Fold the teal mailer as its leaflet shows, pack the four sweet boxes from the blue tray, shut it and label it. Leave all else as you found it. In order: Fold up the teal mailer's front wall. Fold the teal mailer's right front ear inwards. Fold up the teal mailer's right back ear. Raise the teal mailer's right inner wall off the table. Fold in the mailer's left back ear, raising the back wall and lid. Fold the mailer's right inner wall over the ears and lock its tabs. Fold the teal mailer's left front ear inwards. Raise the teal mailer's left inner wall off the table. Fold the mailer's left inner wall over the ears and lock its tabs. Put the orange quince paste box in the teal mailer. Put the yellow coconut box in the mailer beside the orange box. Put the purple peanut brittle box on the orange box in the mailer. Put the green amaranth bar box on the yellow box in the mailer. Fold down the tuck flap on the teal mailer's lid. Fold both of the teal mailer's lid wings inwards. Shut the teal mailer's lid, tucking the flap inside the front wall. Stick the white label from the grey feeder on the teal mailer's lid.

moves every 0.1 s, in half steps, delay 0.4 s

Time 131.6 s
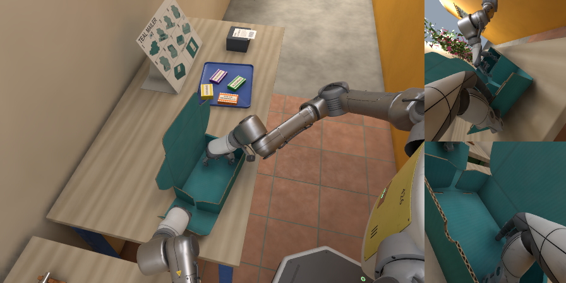C551 R501734411498599511400498498050t511505634i516595636m507547580r489544571e606687446 L469725348478592533453520414000t518457622i520442622m507451568r489453560e502686233

L511454522489496506500t504488495
L516450536482494510500
Ri502505500 L520446547476490511500t504487495i503513493
L526450558472488512500
L530458565470488512500
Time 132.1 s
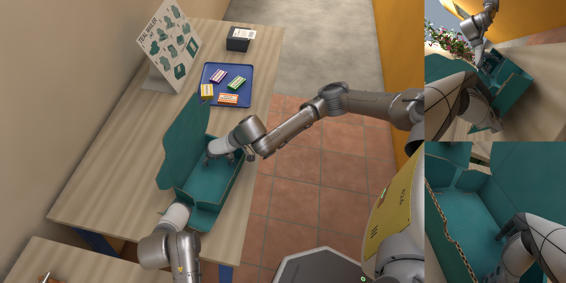C551 R501734411499599511400499498049t511505634i516595635m507547580r489544571e605687447 L469720350477592530454517413000t518457622i520442622m507451568r489453560e501684234

Ri502506500 L531466571470490514500
L531474571472490514500
R507534505t500502500 L527484560476490511500
L519492543483492508500t503490495i502511494
L507494515495498503500t501496498i501504498
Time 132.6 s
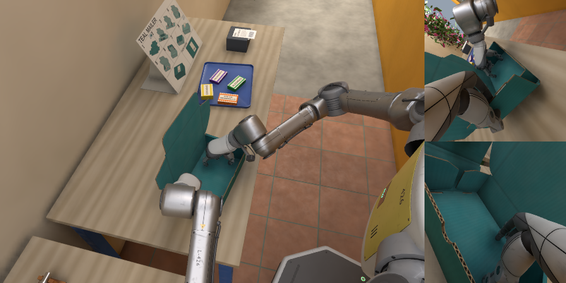C551 R501734411499599511400499499049t511506634i516595635m507547580r489544571e605687446 L475708363465594505462491408000t518457622i520443623m507451568r489453560e491679252

Ri502506500 L495496487506502499500t500501500i500500499
L483500459517506492500i500499500
Rt500501500 L474506442524510489500t500499500i500501500
Ri502506500 L470512437528512488500t500499500i500501500
L471514441526510488500t500500499i500500499e529516402
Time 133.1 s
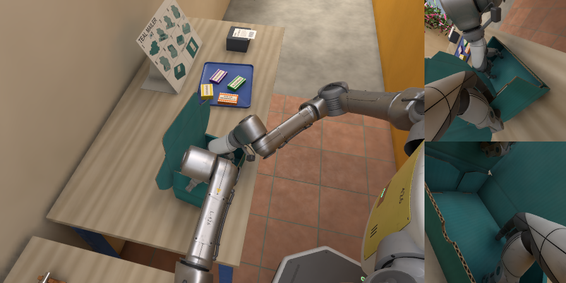C551 R501734411499599511400499499049t511506634i516596636m507547580r489544571e605687446 L479705371459591490469476408000t518457623i519442623m507451568r489453560e487676271

L476506452518508490500t499504499i499496499
L483494467513506493500t499509498i499490499m500500503r500502504
Ri502506499 L493468487t498512499i498487500m500502507r500503507
L500446500500498498500t498511500i498488501m500502509r500503508
L506458491500490492500t498510501i498490501m500501508r500501506
